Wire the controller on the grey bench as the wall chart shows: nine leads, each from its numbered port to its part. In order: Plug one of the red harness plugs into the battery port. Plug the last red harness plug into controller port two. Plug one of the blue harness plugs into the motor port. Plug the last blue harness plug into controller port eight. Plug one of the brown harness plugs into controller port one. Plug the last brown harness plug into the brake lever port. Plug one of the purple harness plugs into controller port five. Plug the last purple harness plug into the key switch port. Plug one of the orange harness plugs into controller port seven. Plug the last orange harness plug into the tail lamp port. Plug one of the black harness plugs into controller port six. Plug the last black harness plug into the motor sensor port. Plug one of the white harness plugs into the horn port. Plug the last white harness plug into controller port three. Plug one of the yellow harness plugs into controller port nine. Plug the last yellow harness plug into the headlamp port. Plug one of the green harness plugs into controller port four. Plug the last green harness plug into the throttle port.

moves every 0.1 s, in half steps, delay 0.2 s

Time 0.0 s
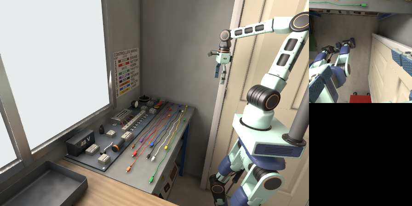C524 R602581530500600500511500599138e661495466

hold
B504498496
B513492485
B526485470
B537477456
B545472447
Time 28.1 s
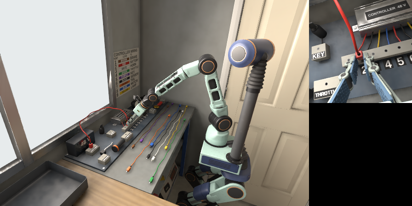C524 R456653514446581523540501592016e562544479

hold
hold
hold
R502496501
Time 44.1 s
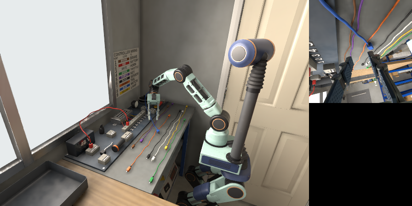C524 R496652528499564423600500499040e539567516

R508488489500490500500
R515480474500478500500
R524496458502472501500
R531520451502470501500
R525530461500476500500
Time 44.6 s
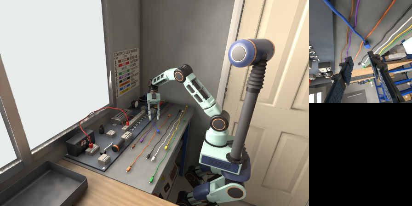C524 R498650525505564423600500506040e539566514

R512530479500484500500
R503518492500492500500
hold
hold
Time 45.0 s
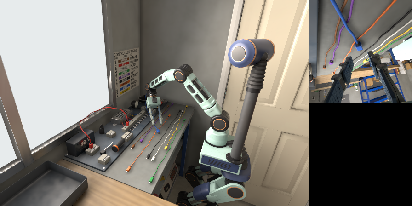C524 R502655517518565426597500524040e538565510

hold
R504510488500500500486
R506522477503502499500
R504526481
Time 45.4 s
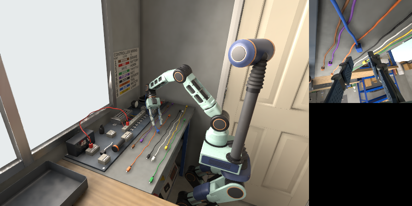C524 R502656517519565426597500525040e537565510

R501526491500500500500
R499522497
R500514500
hold
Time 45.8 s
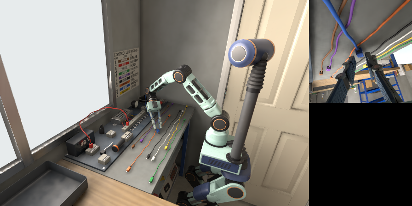C524 R503662513519565426597500524026e537565509

hold
R500500500500500500474
hold
hold
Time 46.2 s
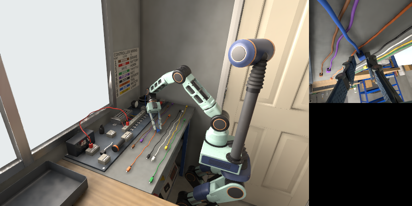C524 R503663514519565426597500524026e536566509

hold
hold
hold
hold
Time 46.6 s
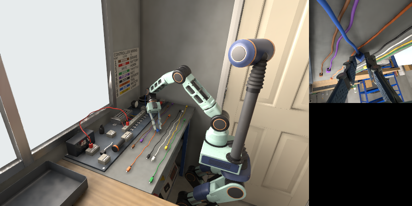C524 R503663514519565426597500524022e536566509

hold
R500500500500500500510
R500500500500500500503
R499492504500500500517
R498480510
R497470515
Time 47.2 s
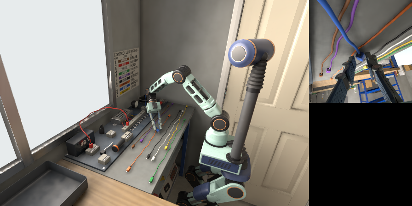C524 R503663514519565426597500524027e536566509

R496468517
R498476513
R500490507
hold
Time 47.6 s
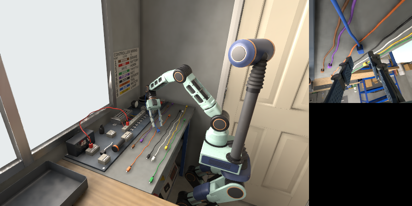C524 R503657516519565426597500524040e537565510

hold
hold
hold
R504512491490502498486
R509524484481504496500
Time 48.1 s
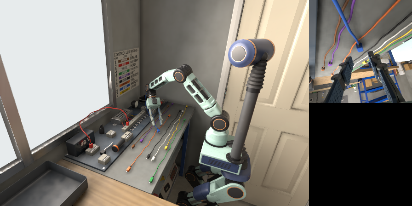C524 R503656517519565426597500524040e538565510

R506530487
R502526494496502499500e486516503
R501520496
R500514500
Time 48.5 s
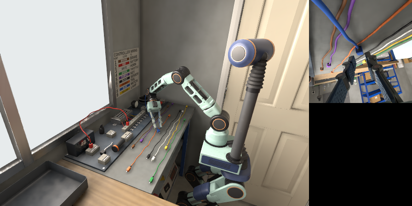C524 R504661515518558420597501523026e535569513

hold
R500502500
R500500500500500500474
R500500500
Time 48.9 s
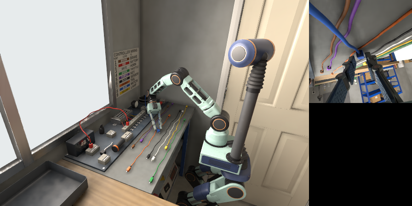C524 R504663515518558420597500522026e534571513

hold
hold
hold
hold
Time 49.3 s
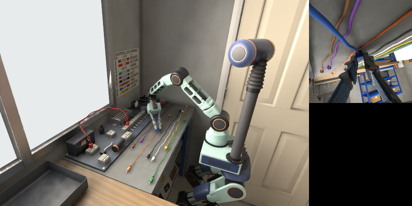C524 R504663515518558420597500522016e534571513

hold
hold
R498480506504498501500
R496458512508494503500
R494432515516488509500
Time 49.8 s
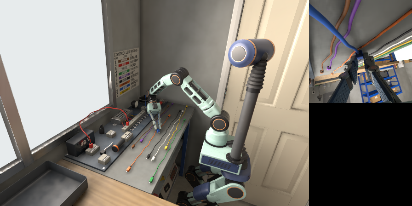C524 R504663515518558420597500522016e534571513

R490416518526482515500
R488400521537476521500
R486394527542472524500
R487400532542472527500
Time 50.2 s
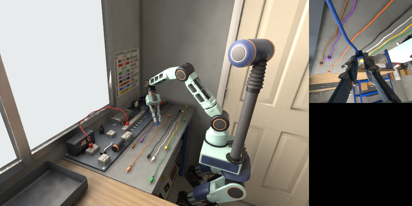C524 R502647519520571433594504533016e540562508

R485402539543474530500
R485414546543474532500
R482430553542474531500
R478448563542474534500
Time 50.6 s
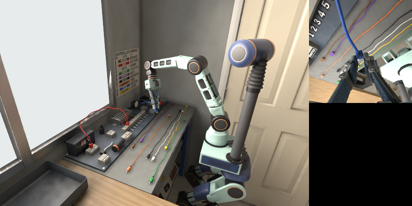C524 R499625526513592463584509553016e554549497

R476472569541476536500
R474494572540474537500
R470516572540474537500
R467538565539474539500
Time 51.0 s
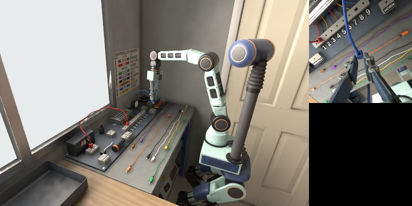C524 R494615541492600494569509572016e568543491

R463558553537474538500
R463574540533476537500
R462584530526478533500
R467582523518484523500
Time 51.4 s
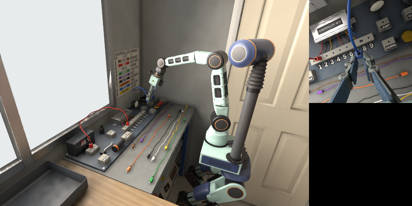C524 R487624554464592517551504586016e578540489

R470578518512490514500
R478560514507496507500
R485542507502498504500
R493524503
